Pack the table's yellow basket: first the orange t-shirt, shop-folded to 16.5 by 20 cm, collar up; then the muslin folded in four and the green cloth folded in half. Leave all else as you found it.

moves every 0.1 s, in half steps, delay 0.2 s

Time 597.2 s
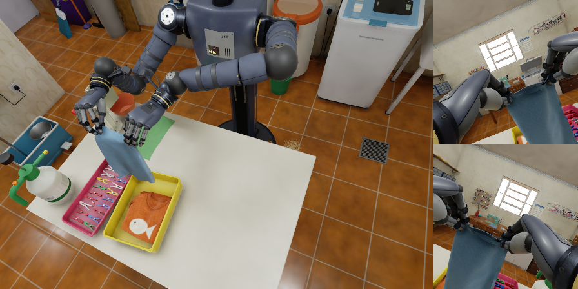C557 R388649364508570429472433431000t513540625i522549625m503551626r487547622l473549609e380696462 L414649354445570454528567569000t515462625i522450625m504449627r488453622l473451609e527617385

hold
hold
hold
hold
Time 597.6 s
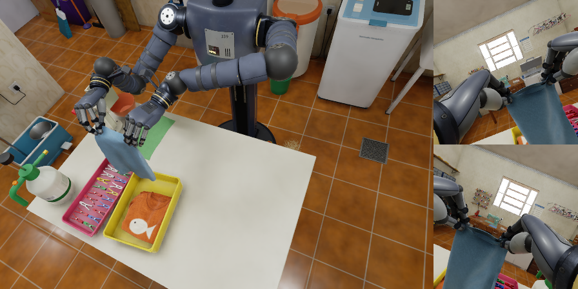C557 R388649364508570429472433431000t513540625i522549625m503551626r487547622l473549609e380696462 L414649354445570454528567569000t515462625i522450625m504449627r488453622l473451609e527617385

hold
hold
hold
hold
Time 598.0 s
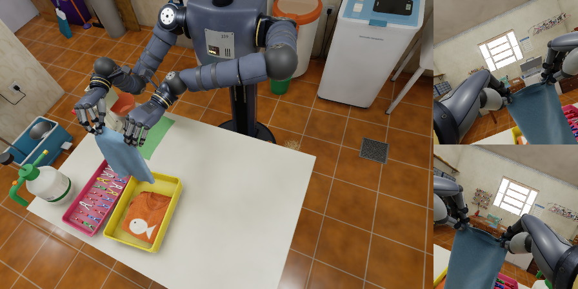C557 R388649364508570429472433431000t513540625i522549625m503551626r487547622l473549609e380696462 L414649354445570454528567569000t515462625i522450625m504449627r488453622l473451609e527617385

hold
hold
hold
hold
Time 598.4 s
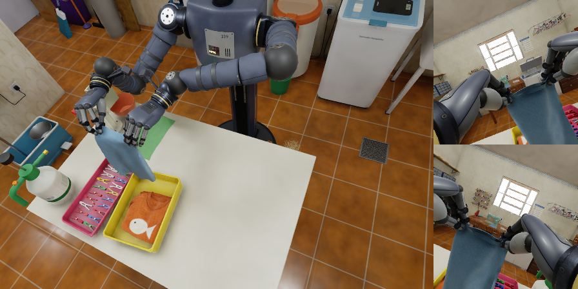C557 R388649364508570429472433431000t513540625i522549625m503551626r487547622l473549609e380696462 L414649354445570454528567569000t515462625i522450625m504449627r488453622l473451609e527617385

hold
hold
hold
hold
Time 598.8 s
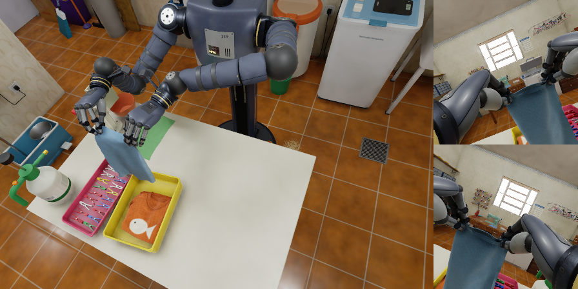C557 R388649364508570429472433431000t513540625i522549625m503551626r487547622l473549609e380696462 L414649354445570454528567569000t515462625i522450625m504449627r488453622l473451609e527617385

R505502497500498500500 L506502500500498500500
R508506494500496500500 L511506499500496500500
R513512491502494501500 L516510496502494501500
R517514491502492499500 L520514496502492501500
R518520489501490498500 L522520496502492499500
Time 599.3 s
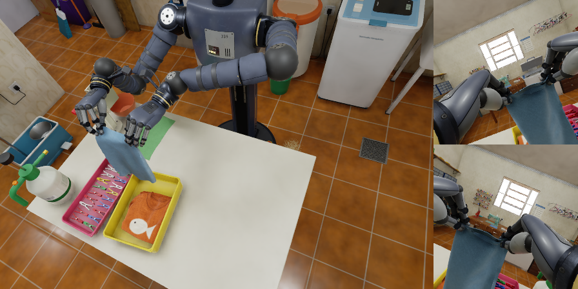C557 R389650363509570429473433431000t513540625i522549625m503551626r487547622l473549609e380697462 L415650353446570453526567569000t515462625i522450625m504449627r488453622l473451609e527617385

R516526488501490498500 L520528496502492499500
R509532490 L514532496e501510496
R504536495502498501500 L504536499502498499500
R501538498 L500536500
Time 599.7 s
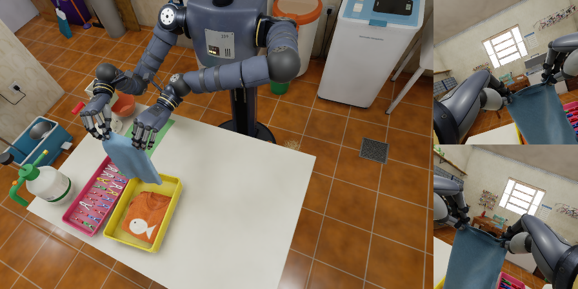C557 R393654361514571431477434428000t513540625i522549625m503551626r487547622l473549609e382699463 L420655352449571451522566572000t515462625i522450625m504449627r488453622l473451609e528620384

R498536499502500501500 L499536498
R499536498502500499500 L499536498
R497536495 L499536496502500501500e495518494
R495532488 L498532487e495514496
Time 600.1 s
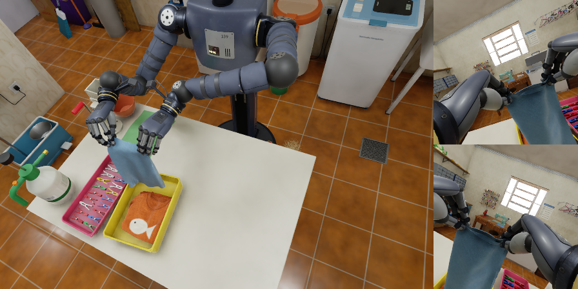C557 R393663360515572432478435427000t513540625i522549625m503551626r487547622l473549609e383703466 L420663352450572452523565573000t515462625i522450625m504449627r488453622l473451609e527624382

R494528479 L494526479
R492522472 L494522473
R490518470 L493518469
R491512468 L491514466
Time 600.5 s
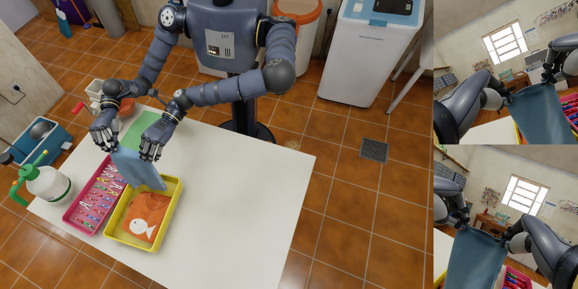C557 R392670357515572432477436427000t513540625i522549625m503551626r487547622l473549609e385704466 L419669349449572452522564573000t515462625i522450625m504449627r488453622l473451609e525628382

R491510468 L490510465
R490508465 L490506465e489504501
R490508465 L491506466
R489508467 L491506466
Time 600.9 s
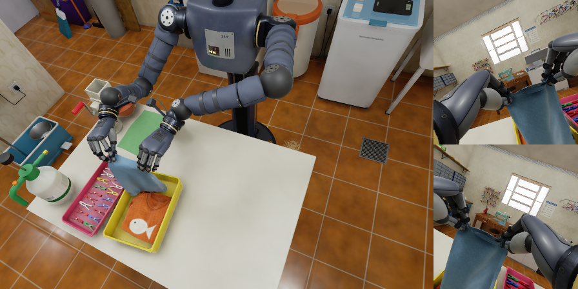C557 R389672350515572432477436427000t513540625i522549625m503551626r487547622l473549609e386703463 L417672341449572453522564573000t515462625i522450625m504449627r488453622l473451609e524631381

R490506465 L490508465
R490506465 L490506465
R490508465 L491508466
R489510467 L491508466e485508502
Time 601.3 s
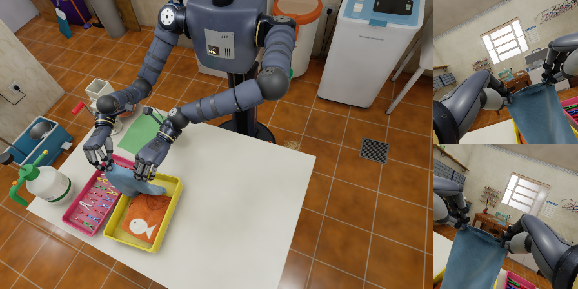C557 R387674342515572432477436427000t513540625i522549625m503551626r487547622l473549609e387700458 L414674334449572452522564573000t515462625i522450625m504449627r488453622l473451609e521633381

R489508467 L490508465498500499500
R491510468498500501500 L491510468
R491512468 L491512468498500501500
R489512467496500501500 L491510466495500503500
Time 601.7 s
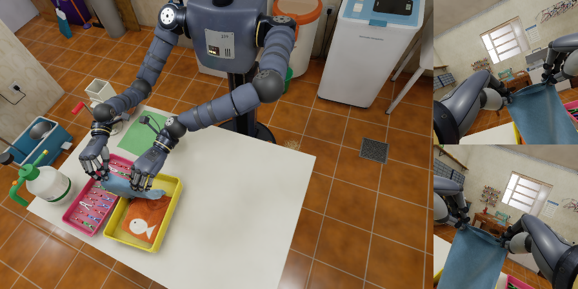C557 R385676335515572432477436427000t513540625i522549625m503551626r487547622l473549609e388697454 L412676326450572452523565573000t515462625i522450625m504449627r488453622l473451609e518636382

R489510467496500501500 L491512468
R492510470495502503500 L492512472496500501500
R493510475 L493510475e482516503
R495508482498500501500 L495506482498500501500e486506504
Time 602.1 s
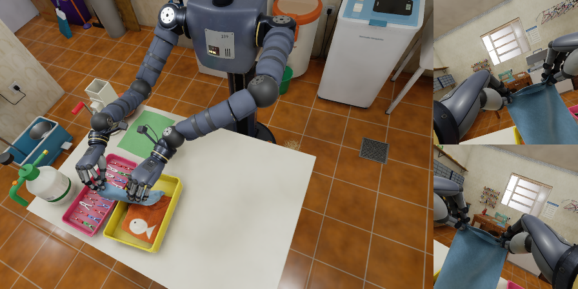C557 R382678327515570430478434429000t513540625i522549625m503551626r487547622l473549609e389694450 L410679319449570450522566571000t515462625i522450625m504449627r488453622l473451609e514641382

R495504488 L497504489498500501500
R497502495 L500502494
hold
hold
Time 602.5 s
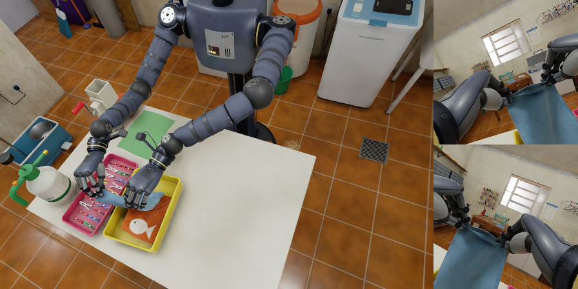C557 R381680324514569429478432430000t513540625i522549625m503551626r487547622l473549609e390693448 L408680315449569449522568570000t515462625i522450625m504449627r488453622l473451609e512643382

hold
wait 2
R499500498498500499500 L499498498
R500500494 L500498494
R498500491498500501500 L498500491498500501500
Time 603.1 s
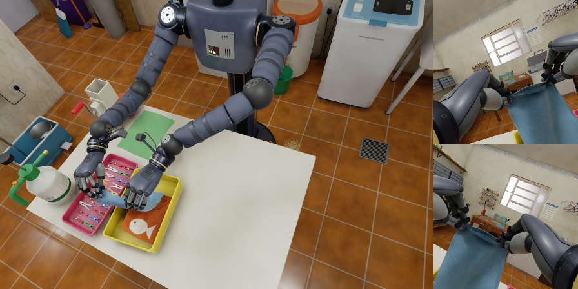C557 R381680324514569429478432430000t513540625i522549625m503551626r487547622l473549609e390693448 L408680315449569449522568570000t515462625i522450625m504449627r488453622l473451609e512643383

R497500489 L497500489
R496500486 L496500486
R496500486498500501500 L498498487
R498500491 L498500491498500501500
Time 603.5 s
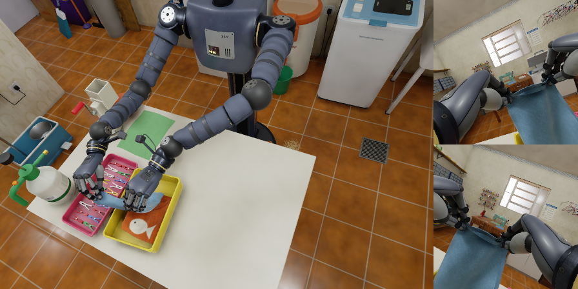C557 R381680321514568428478431431000t513540625i522549625m503551626r487547622l473549609e390691446 L408680313448568448521569569000t515462625i522451625m504449627r488453622l473451609e510644383

R499500496 L500500494
R499498498
hold
R500500500
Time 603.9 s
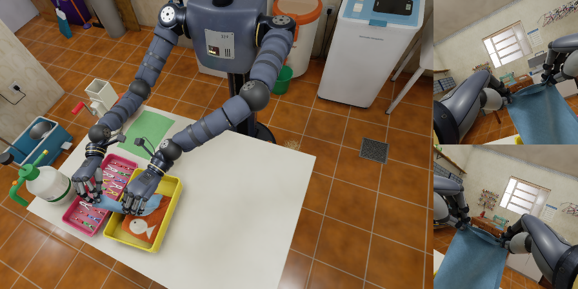C557 R380680319513567427479430431000t513540625i522549625m503551626r487547622l473549609e390690445 L407680311448567448521570569000t515462625i522451625m504449627r488453622l473451609e510645383

hold
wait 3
L501500498
R500510500e500510500 L501508498e500506500
R500526500e500526500 L500524500e500522500
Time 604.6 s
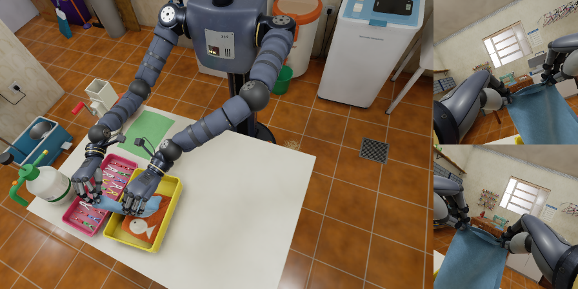C557 R380680319513567427479430431000t513540625i522549625m503551626r487547622l473549609e390690445 L407680311448567448521570569000t515462625i522451625m504449627r488453622l473451609e510646383

R500542500e499542502 L499540502e500540500
R500552500e501548502 L500552500e500550500
R498554499e501548502 L500554500e500550500
R500548500e499546502 L500548500e500548500
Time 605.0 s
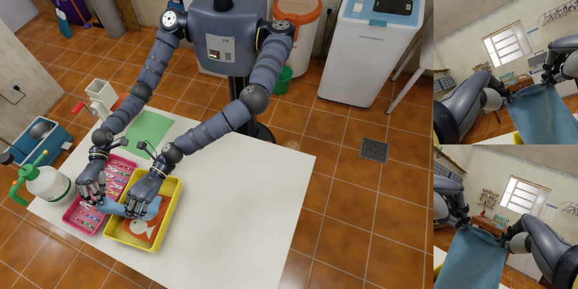C557 R380689319513567427479430431000t513540625i522549625m503551626r487547622l473549609e391698446 L407688311448567448521570569000t515462625i522451625m504449627r488453622l473451609e509653383

R499542502e500544500 L500542500e500546500
R499534502e500540500 L502534501e502538499
R502520501e499530498 L502520501e502522499
hold
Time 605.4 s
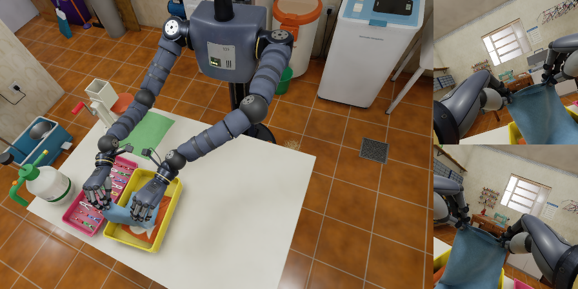C557 R380698319513567427479430432000t513540625i522549625m503551626r487547622l473549609e391707446 L407698311448567448521570569000t515462625i522451625m504449627r488453622l473451609e509663383

hold
R499498502
hold
hold
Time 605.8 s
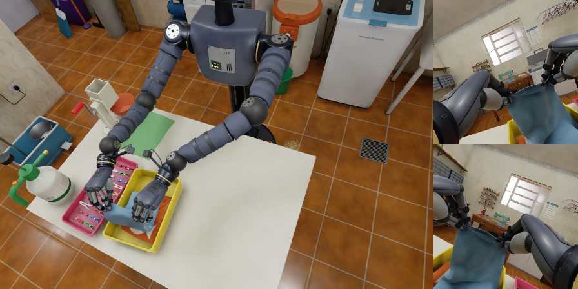C557 R380699319513567427479430432000t513540625i522549625m503551626r487547622l473549609e390709445 L407699311448567447521570569000t515462625i522451625m504449627r488453622l473451609e509664383

hold
L500500500
R499502498 L499500498
R495504494 L497504495
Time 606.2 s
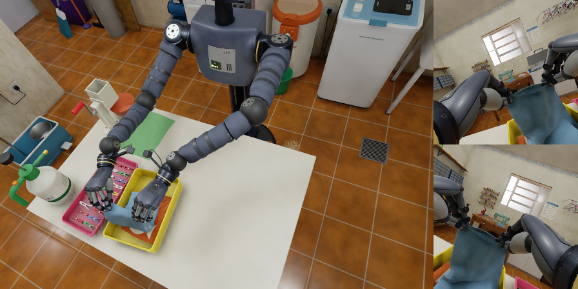C557 R380699319513567427479430431000t513540625i522549625m503551626r487547622l473549609e390709445 L407699311448567448521570569000t515462625i522451625m504449627r488453622l473451609e509664383

R495506490498500499500 L495508490
R494510486 L494510486498500499500
R493514481498500501500 L493512483
R491516481498500501500 L491514483498500501500
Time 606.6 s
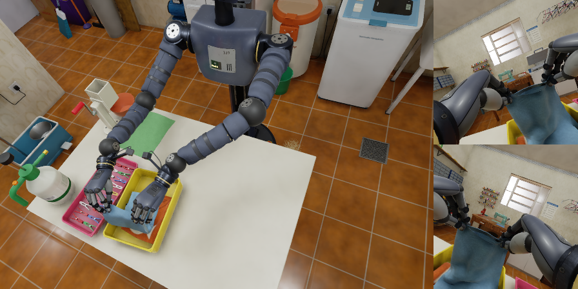C557 R379700317513567427479430432000t513540625i522549625m503551626r487547622l473549609e391707444 L406700309448567447521570568000t515462625i522451625m504449627r488453622l473451609e507666384

R491518483498500501500 L489516482496500501500
R490516484496500501500 L491518483496500501500
R492520485 L492520485
R492522485498500501500 L492522485498500501500
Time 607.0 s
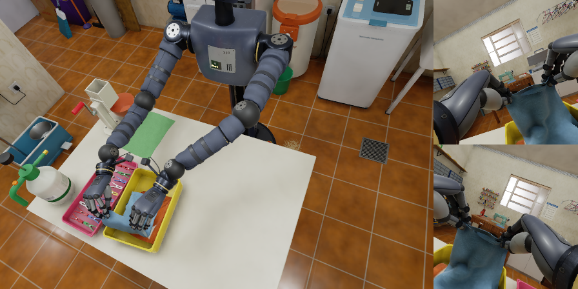C557 R377704313513565425479428434000t513540625i522549625m503551626r487547622l473549609e392704441 L404704305448566446521572567000t515462625i522451625m504449627r488453622l473451609e502672387

R492520485498500501500 L491522487496500501500e473544521
R491522487498500501500 L493522489496500501500
R493522489498500501500 L497522489498500501500
R496520493498500501500 L496518493498500501500
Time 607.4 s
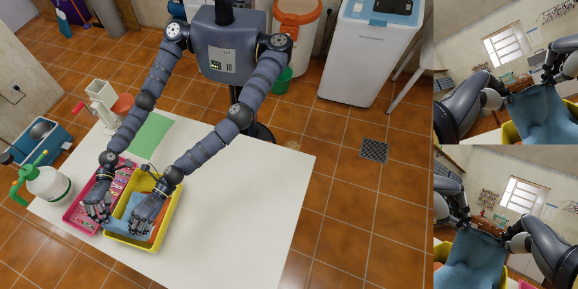C557 R375709310513564424480427435000t513540625i522549625m503551626r487547622l473549609e395701438 L402709302447564444521573565000t515462625i522451625m504449627r488453622l473451609e496680391

R497514495498500501500 L497514495498500501500
R499510498 L499510498
hold
R500502500 L500502500
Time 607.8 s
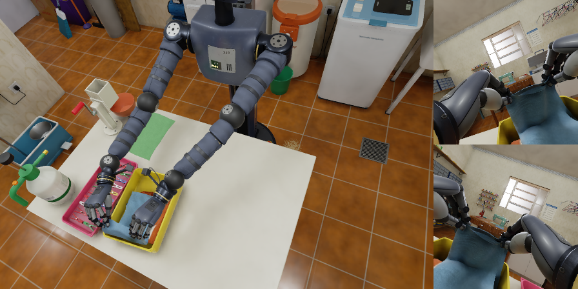C557 R374712309513563423480426436000t512540625i522549625m503551626r487547622l473549609e398700435 L402712300447563444520574564000t515462625i522451625m504449627r488453622l473451609e489684396

hold
hold
hold
hold
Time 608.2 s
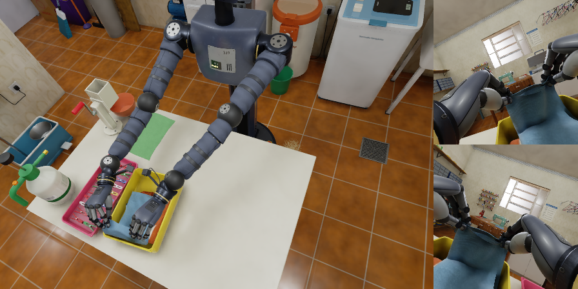C557 R374712308513563423480426436000t512540625i522549625m503551626r487547622l473549609e398700435 L401712300447563444520574564000t515462625i522451625m504449627r488453622l473451609e488684397

L502498499
hold
hold
L500498500
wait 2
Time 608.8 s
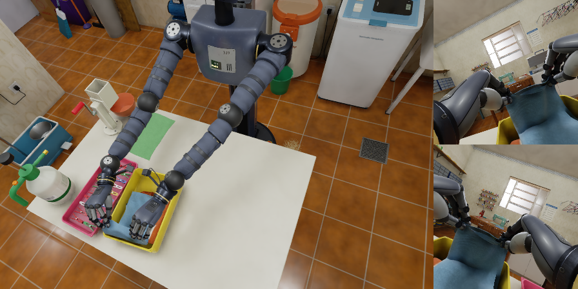C557 R374712308512563423480426436000t512540625i522549625m503551626r487547622l473549609e398700435 L402712300447563444520574564000t515462625i522451625m504449627r488453622l473451609e488684397

R500498506 L503502505
R501498511 L503500511e541498469
R502498515500498500500 L505498518500498500500e546502466
R504496522500496500500 L505494525500496500500e548502473
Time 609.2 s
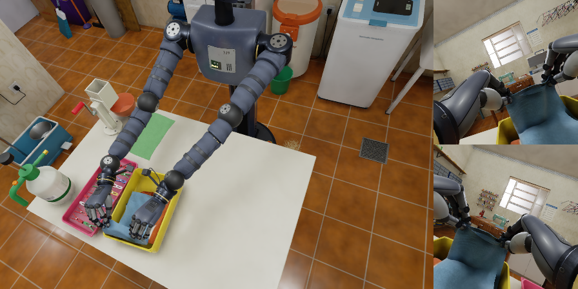C557 R374712309512563423480426436000t513540625i522549625m503551626r487547622l473549609e397701437 L402712301447563444520574564000t515462625i522451625m504449627r488453622l473451609e492684394

R504496528500496500500e468526536 L507494531500496500500e545500474
R505498533500496500500 L508496536500496500500e541498475
R505498533502496501500 L508500536502496501500
R505498531502496501500 L509500534502496499500
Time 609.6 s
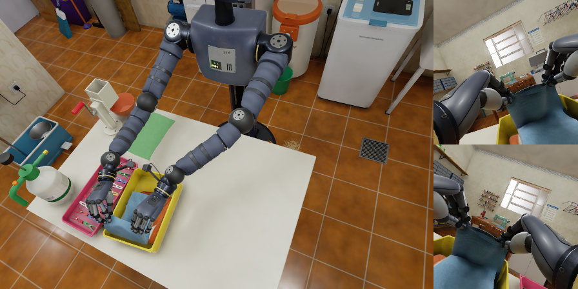C557 R375712314514563424482426435000t512540625i522549625m503551626r487547622l473549609e391707443 L403711306448563442518574565000t515462625i522451625m504449627r488453622l473451609e502684388

R505500531502494501500 L507502533502496499500
R505506531502494499500 L506506535502496499500
R505510531502496499500 L507512533502496499500
R504516528504496499500 L505514531504496499500
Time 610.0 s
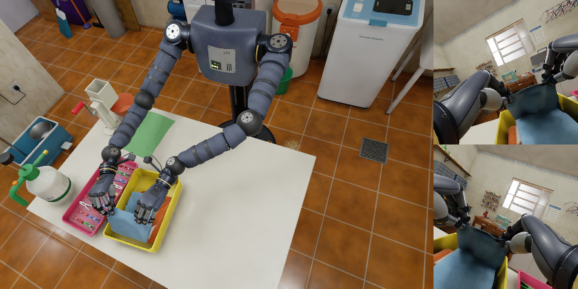C557 R377712321517564425484427434000t512540625i522549625m503551626r487547622l473549609e387711450 L405712314451564441516573566000t515462625i522451625m504449627r488453622l473451609e507684386

R505518526504496499500 L506518529504496499500
R503520526504496499500 L506520529504498499500e507504498
R505520526504496499500 L506522529504498499500
R503518526504496499500 L506520529504496499500
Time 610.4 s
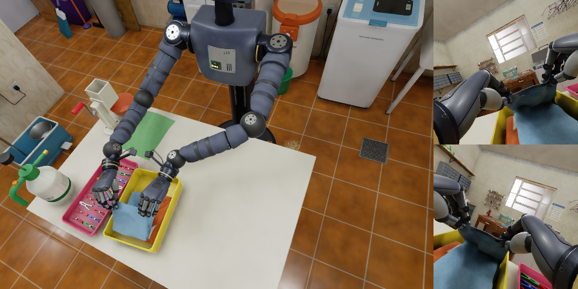C557 R378715327519566428485429431000t512540625i522549625m503551626r487547622l473549609e384714456 L406715321453566442515571569000t515462625i522451625m504449627r488453622l473451609e509686385

R503520524504496499500 L506520529504496499500
R505520525504496499500 L504518528504498499500
R505522525504498499500 L506522527506498500500
R503520524504498499500 L506524527506496500500
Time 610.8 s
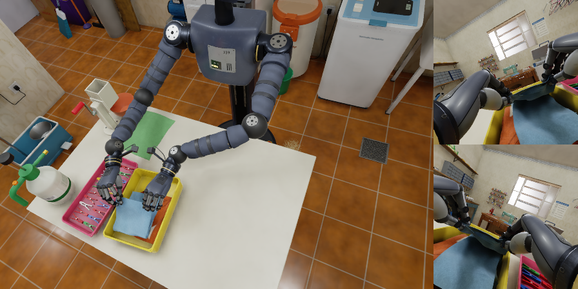C557 R379720332522568430487431429000t512540625i522549625m503551626r487547622l473549609e383717461 L407720327454568443513569571000t515462625i522451625m504449627r488453622l473451609e511688385

R504520522504498499500 L506520523504498499500
R503518518504498499500 L502516520504498499500e500502500
R502514513504498499500 L504514514
R502510509 L501510511502500499500
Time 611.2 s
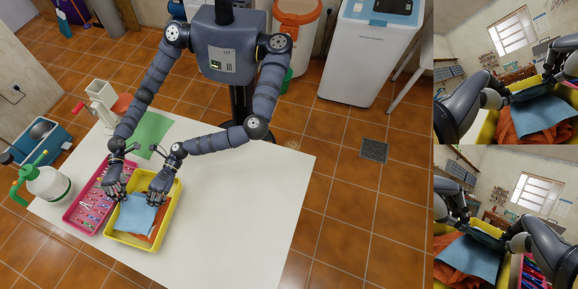C557 R380725337523570433487434426000t512540625i522549625m503551626r487547622l473549609e381719465 L408724332456571445512566574000t515462625i522451625m504449627r488453622l473451609e511690386

Rt507538480i497480490r501496497
Rt506533485i497483492m502489495r502496497 L501502502
R500504500t505528488i498486493m502491495r501496498
Rt505523491i498488495m501492496r501499500
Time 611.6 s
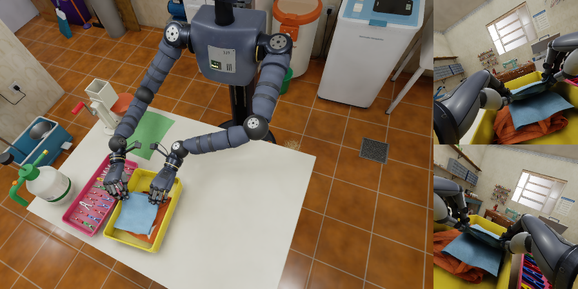C557 R380726339524571434488435425000t512540625i521549625m503551626r487547622l473549609e381720466 L408726334456572446512565575000t515462625i522451625m504449627r488453622l473451609e511691386

Rt504517495i500491497m500493497r500501500
Rt505511497i502492497m500494497r500501500
hold
Ri499494498r500501500
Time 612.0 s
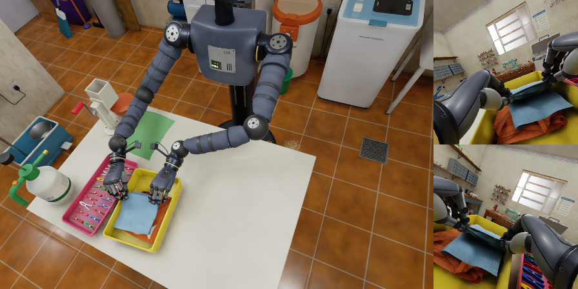C557 R380726339524571434488435425000t512539625i521550626m504552627r488547621l473549609e381720466 L408726334456572446513565575000t515462625i522451625m504449627r488453622l473451609e511691386

hold
R502502501
R503500503 L501504502
R505498504r500501500 L502508507
R505494506t504513496i499493497 L502512509
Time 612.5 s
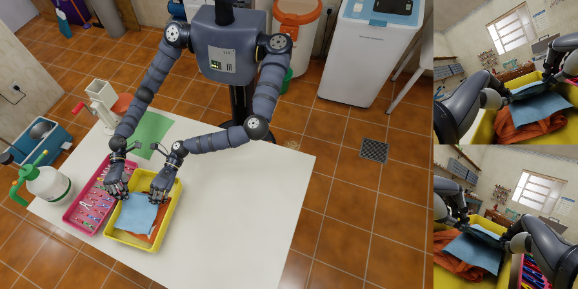C557 R380726339524571434488435425000t512539626i521550626m504552627r488548621l473549609e381720467 L408726334456572446513565575000t515462625i522451625m504449627r488453622l473451609e511691386

R504494507t504515495m500494497 L502512509
R502498507t504516495i499492497 L500512508
R503500505t504517495i499491497m501493497 L500508506
R501500502t504518494i499490496m501493497
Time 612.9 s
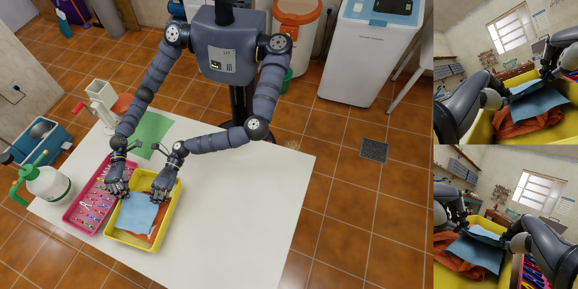C557 R381726340524572434488435425000t512539625i521551626m504552627r488549621l473549609e381720468 L409729336456572446513565575000t515462625i522451625m504449627r488453622l473451609e512693386

Rt504519494i499490496
R500498500t504520493i499490496m500492496
Rt504522492i498490496
Ri498490496
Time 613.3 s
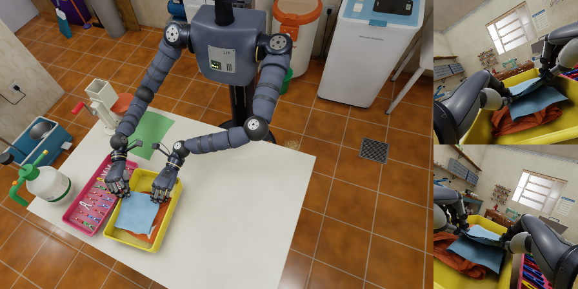C557 R381726341524571434488435425000t512539626i521549625m503551627r488549621l473549609e381721468 L409730336456572446513565575000t515462625i522451625m504449627r488453622l473451609e512693386

hold
R501498502t505521492l499501500 L502500501t505462481i497519491m501513493l500499501
R502496507t504512496i499498499m501500498r499506501l499506501 L502502507t503476489i498508496m500505495r499494500l498494501
R502494513t503497498i500510501m501511500r500508500l498514501 L504504514t501497497i499493499m500492498r500487500l499487501
R506496516t503490499i499512500m501514500r500512500l499516501 L505502518t501510499i500486501m500485499r500484501l499484500
R505498518t503488499i500516499m501513499l499513500 L506502516t501513499i500484500m501487499r501490500l500489500
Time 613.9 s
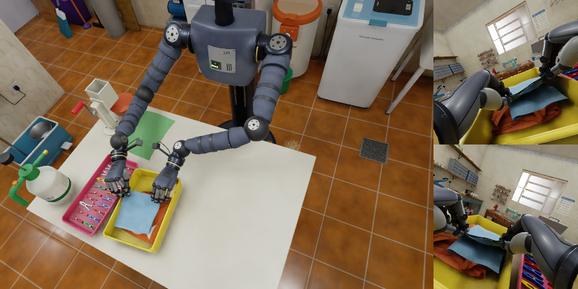C557 R382725342524572434488435425000t512539625i521551626m503553626r487553621l472555610e380721469 L409730338456572446513565575000t514461624i521448626m503447626r487447622l471445610e512693386

R507500519r500510501l501507499 L506500516t500513501i500488500m501490500r500492500l501494499
R507500517t500496500i500506500l502504499 L505500518t500505500i500496499m501496500l501496499e505494497
R507500517 L505498518t500501501m500499501
R506496516 L506494514i500501500m500501500l500498500
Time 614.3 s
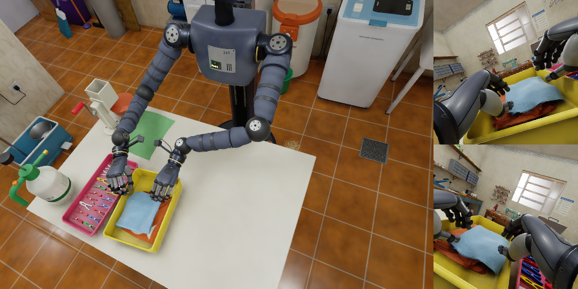C557 R383725346524571434487435425023t515528624i521566625m504566625r488565622l472567609e380723473 L410730342456572446513565575025t515473624i521433625m504433625r487435622l472434609e513694386

R504494514 L506490514t500499500
R505494512 L505488510t500499500
L502492507
R499498502 L501498502
